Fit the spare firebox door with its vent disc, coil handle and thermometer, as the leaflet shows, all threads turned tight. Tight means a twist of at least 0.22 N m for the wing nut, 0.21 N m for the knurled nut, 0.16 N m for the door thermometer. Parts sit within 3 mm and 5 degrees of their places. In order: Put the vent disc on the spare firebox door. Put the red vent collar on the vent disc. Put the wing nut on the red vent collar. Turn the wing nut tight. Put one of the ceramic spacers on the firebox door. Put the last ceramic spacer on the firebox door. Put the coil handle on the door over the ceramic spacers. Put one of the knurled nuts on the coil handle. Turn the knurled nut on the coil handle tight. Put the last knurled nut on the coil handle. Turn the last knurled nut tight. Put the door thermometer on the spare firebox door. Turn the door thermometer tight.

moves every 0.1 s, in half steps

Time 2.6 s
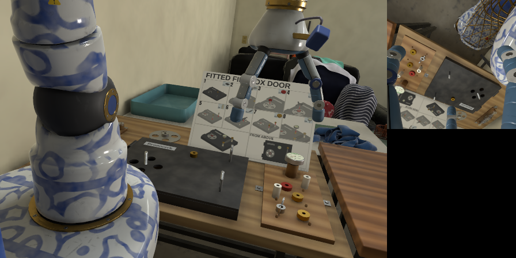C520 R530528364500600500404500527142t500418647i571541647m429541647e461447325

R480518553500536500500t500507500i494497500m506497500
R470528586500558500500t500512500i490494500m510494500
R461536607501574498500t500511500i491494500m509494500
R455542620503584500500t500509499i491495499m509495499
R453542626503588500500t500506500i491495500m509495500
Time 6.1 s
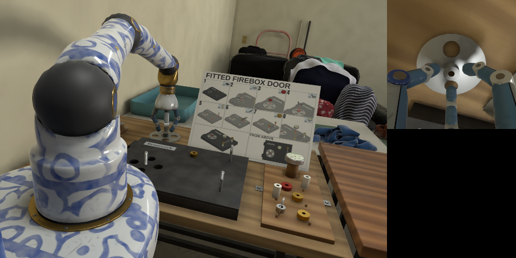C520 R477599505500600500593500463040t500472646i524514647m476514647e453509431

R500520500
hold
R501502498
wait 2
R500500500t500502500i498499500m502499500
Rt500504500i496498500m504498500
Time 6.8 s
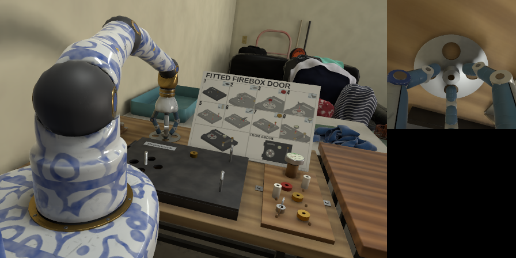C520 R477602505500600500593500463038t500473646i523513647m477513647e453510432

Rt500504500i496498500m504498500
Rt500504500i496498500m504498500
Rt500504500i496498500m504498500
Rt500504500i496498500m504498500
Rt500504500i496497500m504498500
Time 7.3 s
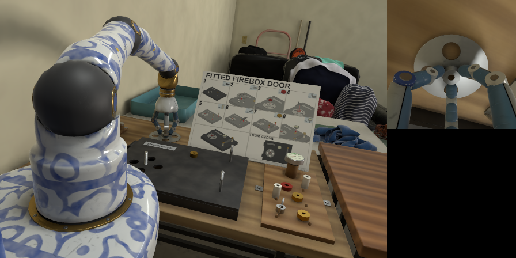C520 R477602505500600500593500463026t500479646i518511647m482510647e453510432

Rt500504500i496497500m505497500
Rt500502499i497498498m504498498
Rt500508496i489494494m511493494
Rt500514493i482490489m518489489
Rt500516492i480489488m520488487
R500494500t500515493m519489488
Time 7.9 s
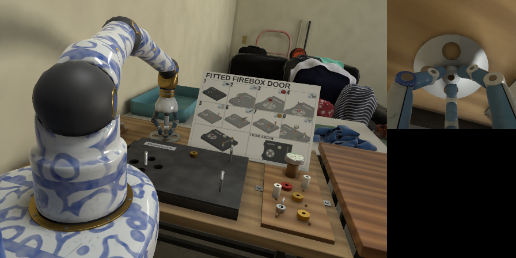C520 R477602505500600500593500463021t500481646i516509646m484509646e453510432

R500472500i481489489
R500444500m519489489
R501420498
R499408494e492456488
R496410476499504502500
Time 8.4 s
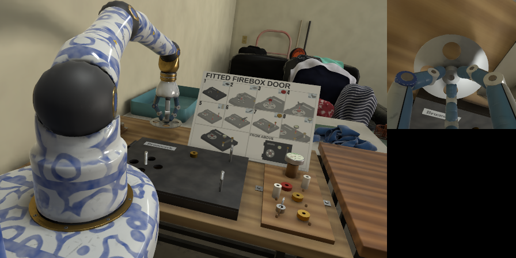C520 R477587504500600501593500463021t500481646i515509646m484509646e452502429

R493420454499508502500
R492438420498512499500
R489456394498516499500
R484476372497520500500
R484490362497522500500
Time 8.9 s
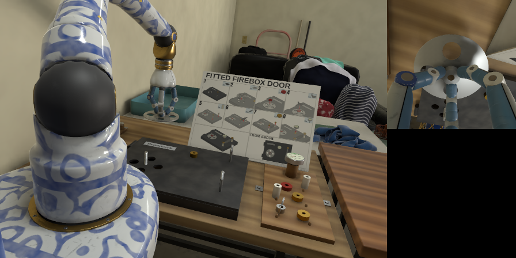C520 R475573483500600501588501452021t500481646i515509646m484509646e442477415

R484498357497522500500
R482498355497522500500e475428416
R484498357497524500500e482436414
R484500359497522500500
R485504368497518500500
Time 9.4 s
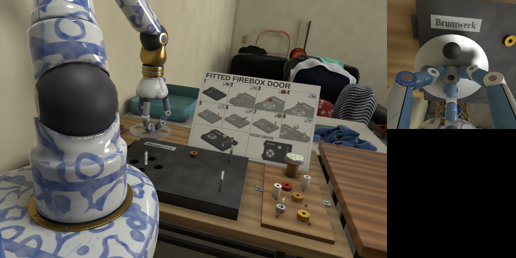C520 R471573442500600502575501434021t500481646i515509646m484509646e438458391

R487508385497516500500
R490514413i482488489m518489489
R493514441496504499500
R495510468
R498504486
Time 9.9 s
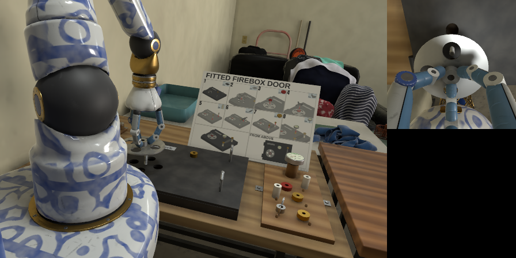C520 R469576425500600500571500429021t500481646i515509646m484509646e441451379

hold
hold
hold
R507508523500498500500
R515516542500496500500
R511520534500496500500
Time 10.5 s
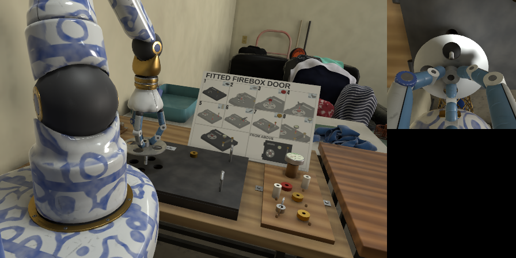C520 R470578429500600500572500430021t500481646i516509646m484509646e439454385

R504518511
R500514500
R500512500
R500508500
R501506498
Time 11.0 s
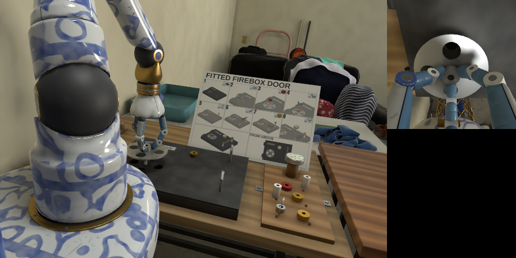C520 R471582431500600500572500431021t500481646i516509646m484509646e439456389

R500506500
R500506500
R500504500
R501502498
hold
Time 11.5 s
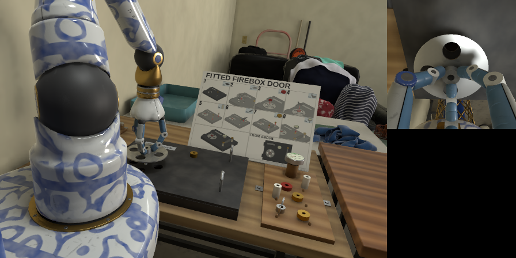C520 R471584431500600500572500431021t500481646i516509646m484509646e440457391

R500500500
hold
hold
R500512500
R501528498
R500536500
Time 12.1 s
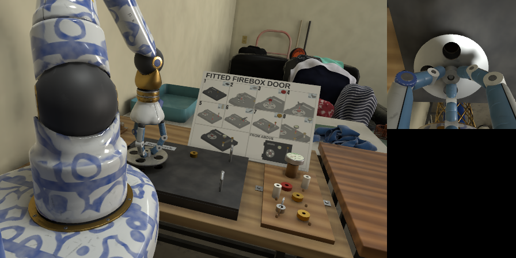C520 R471587431500600500572500431021t500481646i516509646m484509646e440459393

R500532500t500516492i483488489
R500522500
R501512498
hold
hold
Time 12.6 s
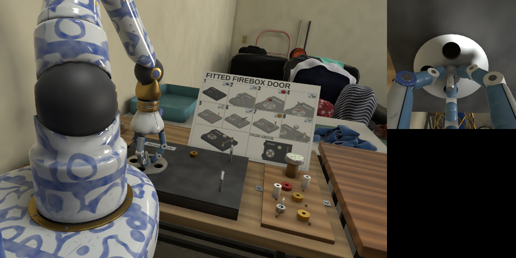C520 R471593430500600500572500431021t500481646i516509646m484509646e441461398

hold
R500500500t500508496i491494495m509494495
R500498500t500500499i499500500m501500500
Rt500499500i501500500m499500500
Rt500499500i501501500m499501500
Rt500498500i502501499m499501499
Rt500498500m498501500
Rt500494500i506503500m494503500
Ri506503501
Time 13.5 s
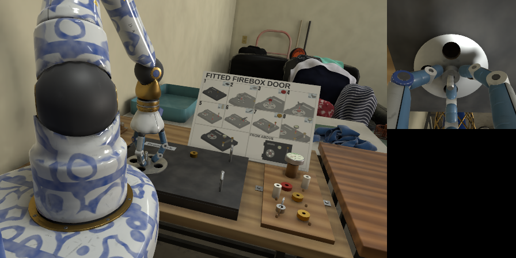C520 R471593431500600500572500431030t500476646i519511646m480511646e441461398

Rm496503500
hold
Ri501501500
R500498500
R500484500
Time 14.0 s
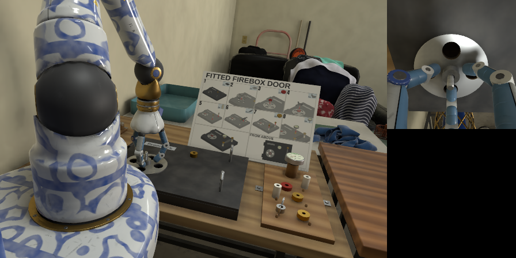C520 R471593431500600500572500431039t500472646i524514646m476514646e441461398

R500458500
R512442497500504500500
R538440494500508500500
R575456493500516500500
R611478492500524500500
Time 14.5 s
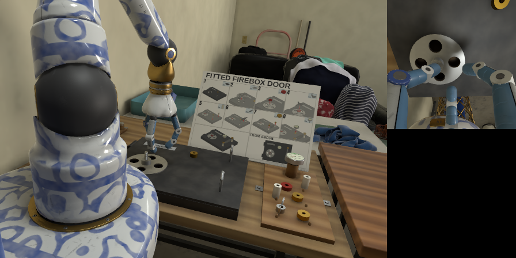C520 R481580430500600501566501425040t500472646i524514646m476514646e443455390

R634494489498530499500
R642500488498532499500e553530555
R641500487498532499500
R641500487498530499500
R644500487501530498500
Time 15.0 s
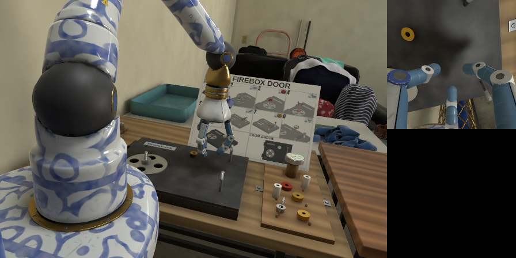C520 R519579427499600499543500409040t500472646i524514646m476514646e459463403

R644500487501532498500
R641498487501532498500
R641498487500532497500
R640500488500530497500
R637504489501530498500
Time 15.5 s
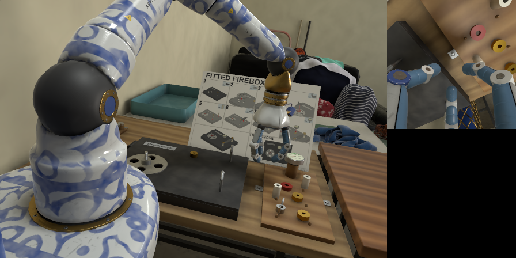C520 R556580423499600499515499401040t500472646i524514646m476514646e483477411

R620520491502526497500
R587544493502520497500
R551558497501512498500
R520558501
R504544501
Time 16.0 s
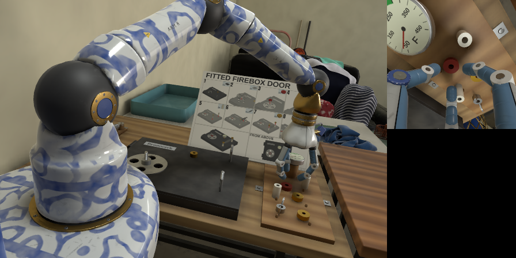C520 R572590422499600499502499400040t500472646i524514646m476514646e501492412

R499522502
hold
R499502502501500498500
hold
hold
R500498500
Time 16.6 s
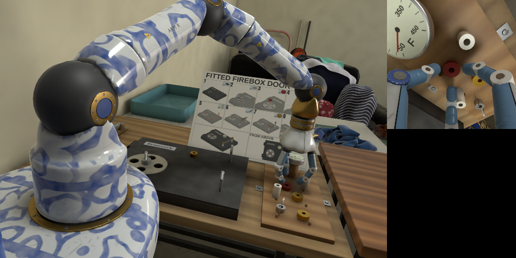C520 R572594422500600500502500400040t500472646i524514646m476514646e501493412

Re495504506
hold
hold
R498508499
R498516499
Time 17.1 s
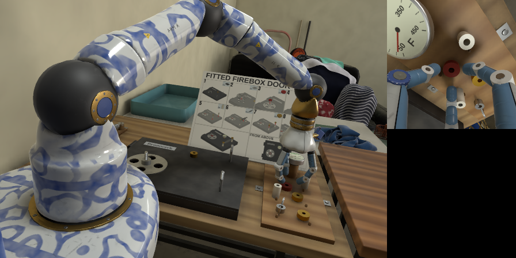C520 R572594422500600500502500400040t500472646i524514646m476514646e500494413

R498520499
R500520497
R498520499
R500518500
R500510500
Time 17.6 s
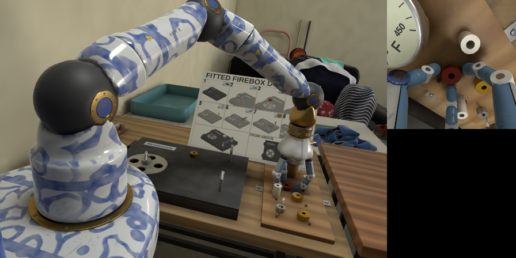C520 R572599422500600500502500400040t500472646i524514646m476514646e502496414

hold
R500500500
hold
Rt500502500i498499500m502499500
Rt500504500i496498500m504498500
hold
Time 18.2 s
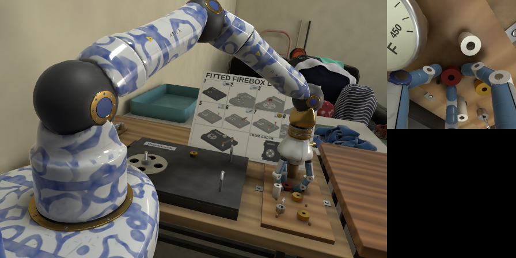C520 R572600422500600500502500400034t500475646i522513646m478513646e502496414

Rt500504500i496498500m504498500
Rt500504500i496498500m504498500
Ri496498500m504498500
Rt500499500i501500500m504497500
Rt500504499i495497498m505497498
Rt500509496i488493494m511493494
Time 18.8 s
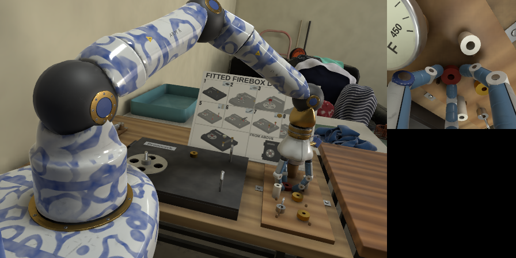C520 R572600422500600500502500400029t500477646i520511647m482511647e502496414

Rt500512495i486492493m512493493
R500496500
R500476500m511493494
R500452500i487492494m511492494
R497430500
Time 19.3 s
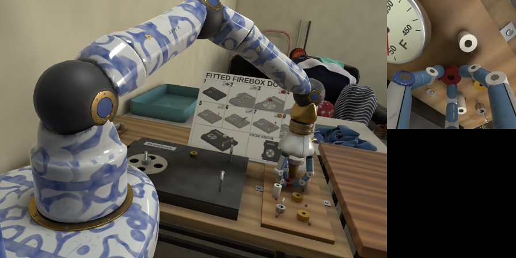C520 R572597422500600500502500400025t500479646i518510646m484510646e501494413

R490420500
R472424500t500512495i486491493m512491493
R446436503500498500500m513491493
R415456507499494502500
R390474510499492502500
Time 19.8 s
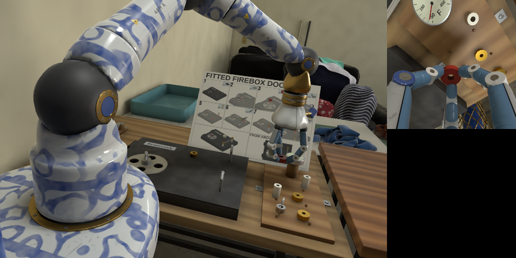C520 R561578422500600501504501400025t500478646i517510646m484510646e488479411

R376490508499492502500e403448494
R367496509499492502500
R367500509499494502500
R367502509499494502500i487490493m512491493
R367502509499492502500
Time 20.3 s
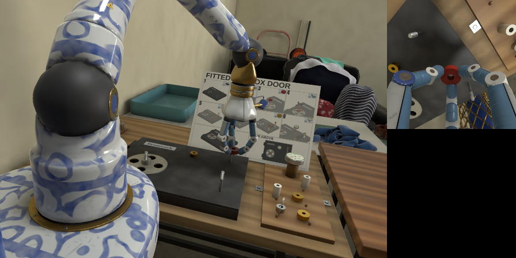C520 R528576424501600501510501401025t500478646i517510646m484510646e463466406

R367500509498492503500
R367500509498492503500
R367500509499492502500
R369502508499492502500e426480451
R370502509499492502500e431486452
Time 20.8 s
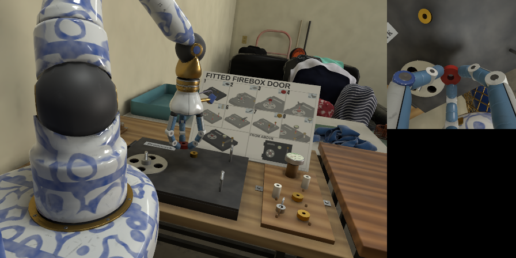C520 R493576427501600500518500402025t500478646i518510646m484510646e443458393

R383504509499494502500e443490460
R400508507500496503500e455494469
R427512505e468500482
R448514502e479504491
R473508502e490504497
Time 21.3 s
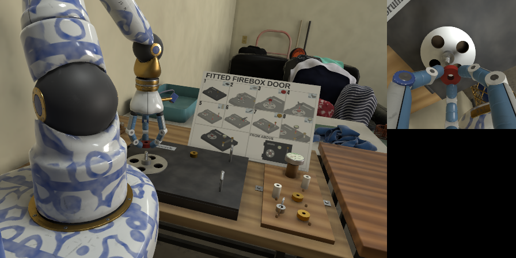C520 R469579428500600500521500402025t500478646i518510646m484510646e431457386

R489504501e497502500
Re502500501
hold
Rt500513494i487490492m511490493
hold
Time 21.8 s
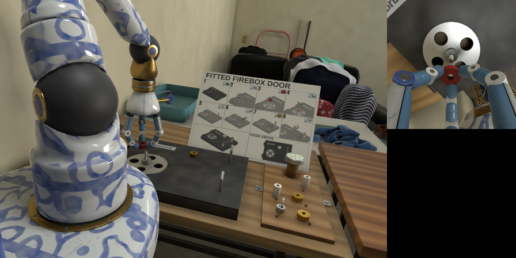C520 R468579428500600500521500402025t500478646i518510646m483509646e431457386

R502500501
R511508509
R519516515i488490493
R514518514
R506514505
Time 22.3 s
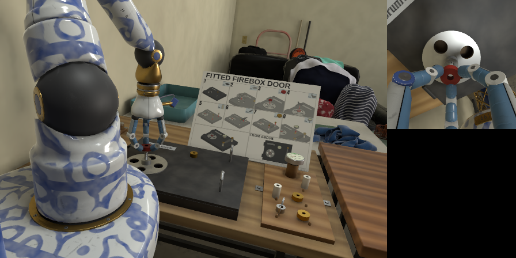C520 R470582431500600500521500402025t500478646i517509645m483509645e432460391

R500510500
R500506500
R500506500
R498506499
R500506500
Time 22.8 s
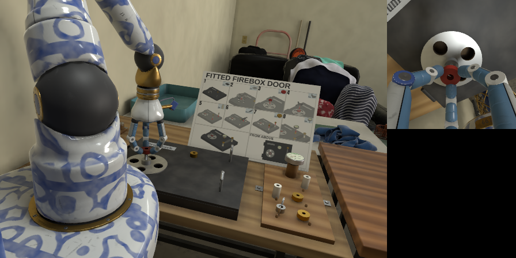C520 R470585430500600500521500402025t500478646i517509645m483509645e432461393

R501504498i489489494m511491494
R501502498
hold
R500500500
hold
R500502500
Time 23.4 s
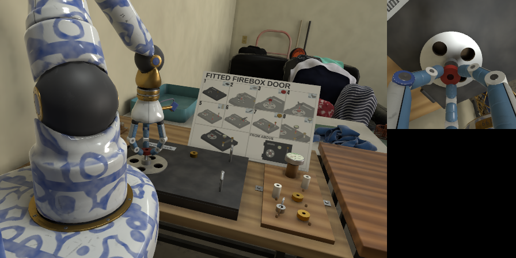C520 R471585430500600500521500402025t500478646i518509646m483509645e432461393

R500514500
R500526500
R500524500
R500514500
hold
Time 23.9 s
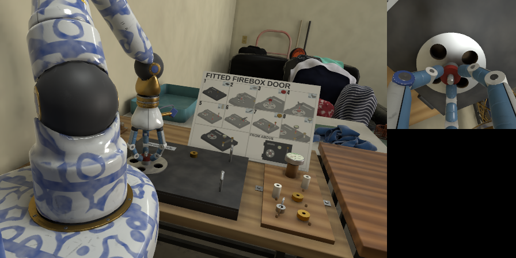C520 R470590430500600500521500402025t500478646i518509646m483509645e433463397

hold
hold
Rt500511496i491492495m507493496
Rt500504499i497497499m503497499
R501498498t500499500i501500500m499500500
Rt500499500i501501500m499501500
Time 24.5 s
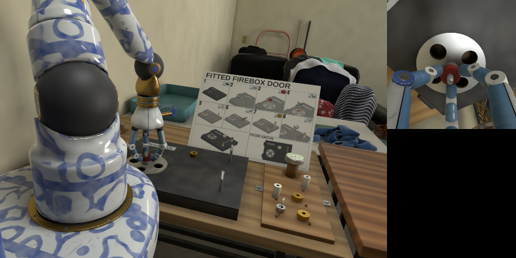C520 R471590430500600500521500402028t500476647i519510646m482510646e433463397

R500500500t500499500i502501500m498501500
Rt500498500
Rt500496500i503501500m497502500
Rt500497500
Rt500499500i503502500m497502500
Ri502502500m497502500
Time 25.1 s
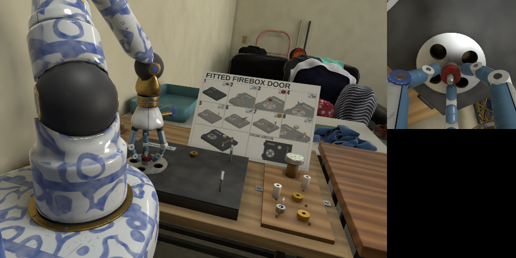C520 R470590430500600500521500402036t500472647i523512646m478512646e433463397

Ri501502500
R500498500
R500494500t500499500m499501501
R500472500
R504450498500498500500
R522436489500494500500
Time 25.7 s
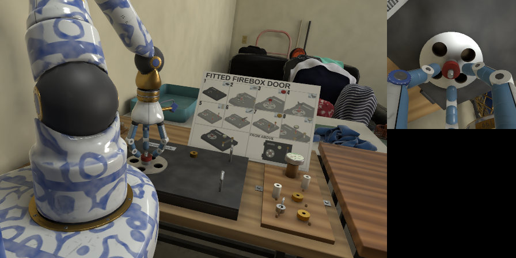C520 R471584430500600501521501402040t500472647i524513647m476514647e433460392

R545438479498488499500
R580460467498478499500
R610486458498470499500
R627498450500466500500
R629500447498464499500
